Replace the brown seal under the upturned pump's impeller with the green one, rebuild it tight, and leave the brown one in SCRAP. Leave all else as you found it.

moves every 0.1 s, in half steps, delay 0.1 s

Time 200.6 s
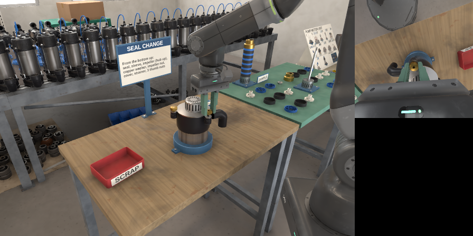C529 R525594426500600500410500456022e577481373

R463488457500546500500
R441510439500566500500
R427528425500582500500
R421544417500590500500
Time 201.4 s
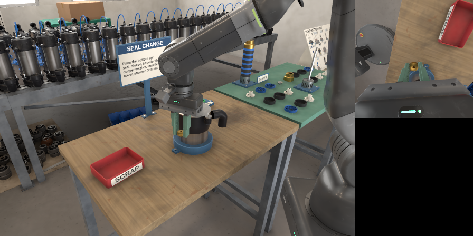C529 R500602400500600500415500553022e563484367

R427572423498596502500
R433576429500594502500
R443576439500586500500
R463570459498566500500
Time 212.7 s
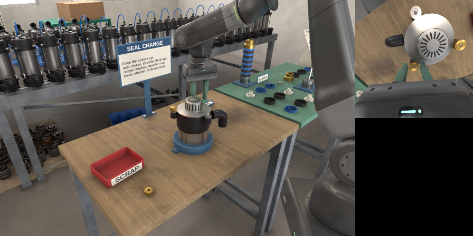C529 R520597456500600500404500471033e565489391

R502498496500534500500
R502498496500580502500
R502498496500610500500
R502498498500618500500
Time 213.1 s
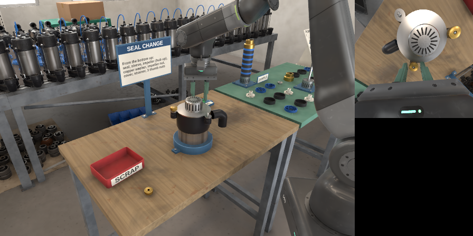C529 R520597456500600500400500510033e565489391

R500498498500618500500
R500498498500618500500
R500498498500618500500
R502498498500618500500
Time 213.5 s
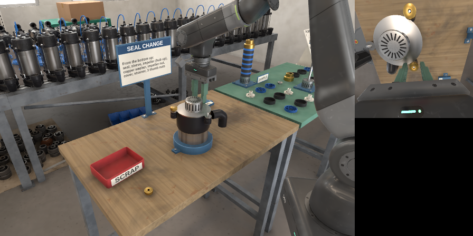C529 R520597456500600500444500583033e565489391

R502498496500618500500
R502498496500618500500
R500498498500618500500
R500498498500618500500
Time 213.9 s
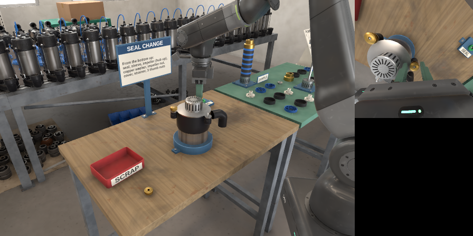C529 R520597456500600500527500596033e565489391

R500498498500618500500
R502498498500618500500
R502498498500618500500
R502500498500618500500
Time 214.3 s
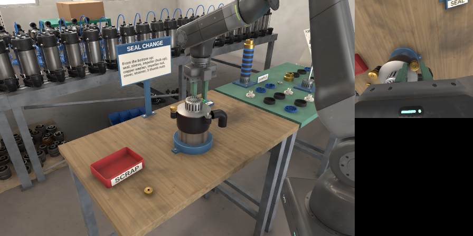C529 R520597456500600500591500541033e565489391

R500500498500618500500
R500498498500618500500
R502498498500616500500
R502498498500616500500
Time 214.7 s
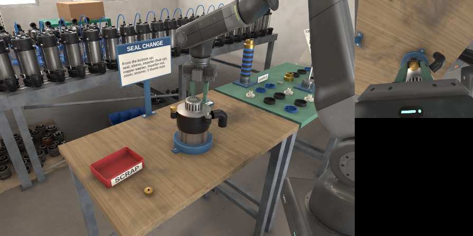C529 R520597456500600500590500457033e565489391

R502498498500618500500
R500498498500618500500
R502498498500618500500
R502498498500616500500
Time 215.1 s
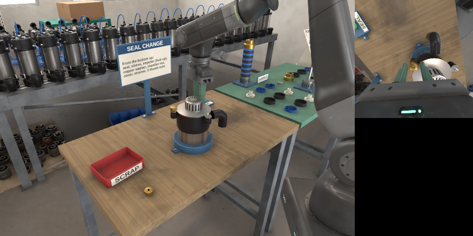C529 R520597456500600499525499403033e565489391

R502498496502584500500
R500498496502538500500
R500498498
hold
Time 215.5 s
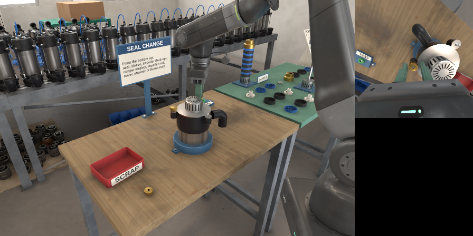C529 R520597456500600500476500403033e565489391

R502500498500498500467
hold
hold
hold
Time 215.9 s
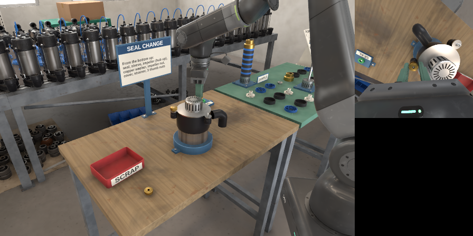C529 R520597456500600500477500403023e565489391

hold
R500498496500466500500
R500498496500418500500
R500498496500390502500
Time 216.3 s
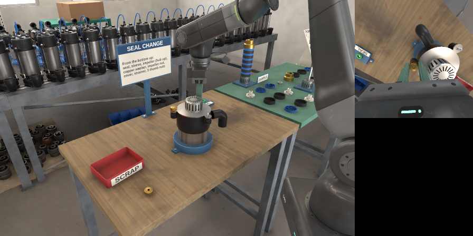C529 R520597456500600500494500400023e565489391

R500498496500382502500
R500498496500380500500
R500498496500380500500
R500498496500380500500
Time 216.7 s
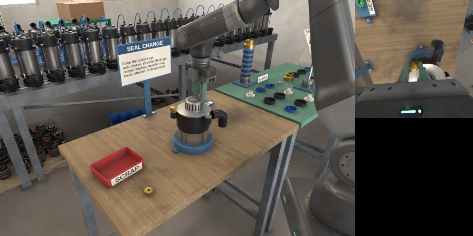C529 R520597456500600500572500430023e565489391

R500498496500380500500
R500498496500380500500
R500498496500380500500
R500498496500380500500
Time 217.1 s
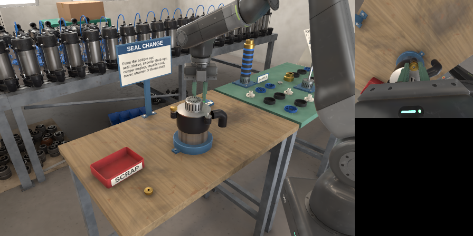C529 R520597456500600500599500510023e565489391

R500498496500382500500
R500498496500382500500
R500498496500380500500
R500498496500380500500
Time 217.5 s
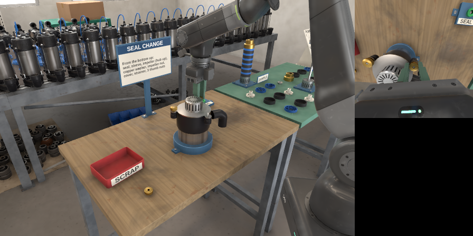C529 R520597456500600500556500583023e565489391

R500498496500380500500
R500498496500380500500
R500498496500380500500
R500498496500380500500
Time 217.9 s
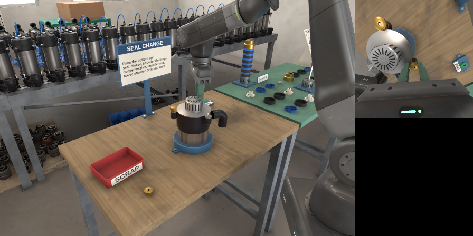C529 R520597456500600500473500596023e565489391

R500498496500380500500
R500498496500380500500
R500498496500380500500
R500498496500380500500
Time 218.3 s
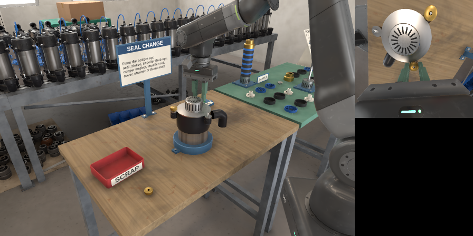C529 R520597456500600500409500541023e565489391

R500498496500382500500
R500498496500416500500
R500498496500462500500
hold
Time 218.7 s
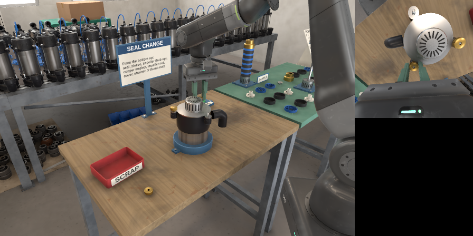C529 R520597456500600500404500473023e565489391

hold
R500498496500500500510
hold
hold
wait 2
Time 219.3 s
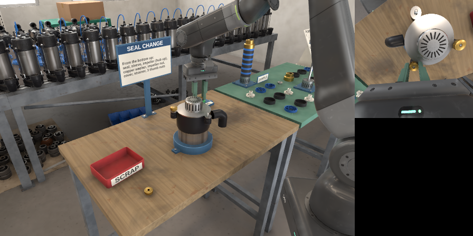C529 R520597456500600500404500472023e565489391

hold
hold
R502498498500534500500
R502498498500582500500
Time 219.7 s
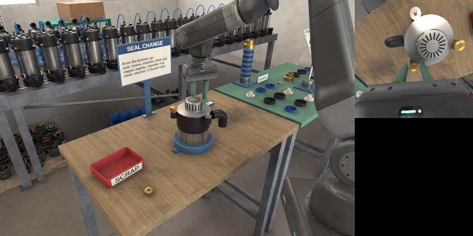C529 R520597456500600500403500474033e565489391

R502498498500610500500
R502498498500616500500
R500498498500618500500
R500498498500618500500
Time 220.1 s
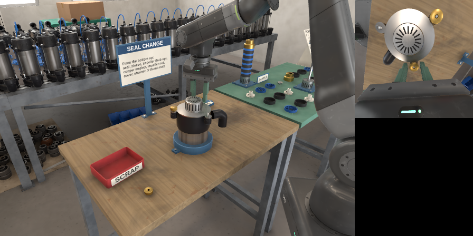C529 R520597456500600500414500551033e565489391

R502498498500618500500
R502498498500618500500
R502498498500618500500
R500500498500618500500
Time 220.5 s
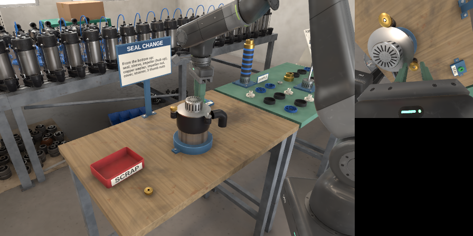C529 R520597456500600500484500599033e565489391

R500500498500618500500
R502498496500618500500
R502498496500618500500
R502498498500618500500
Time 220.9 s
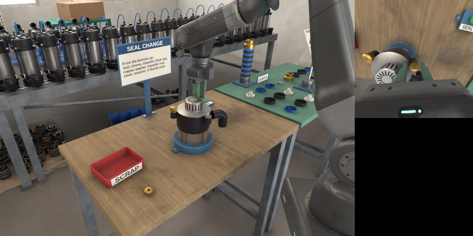C529 R520597456500600500565500576033e565489391

R500498498500618500500
R500498498500618500500
R500498498500618500500
R502498498500618500500
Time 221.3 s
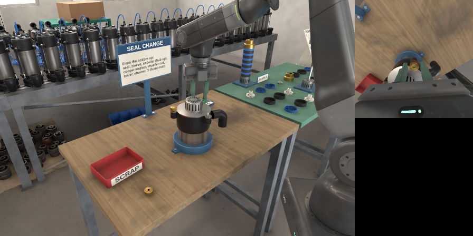C529 R520597456500600500600500499033e565489391

R502498498500618500500
R502498498500618500500
R502498498500616500500
R502498498500616500500
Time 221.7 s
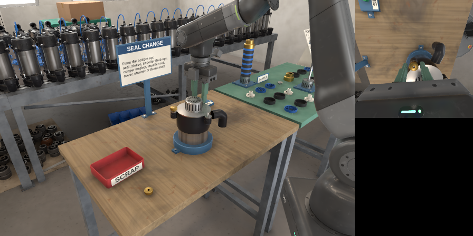C529 R520597456500600500563500423033e565489391

R500498498500618500500
R500498498500618500500
R502500498500584500500
R502500498502536500500
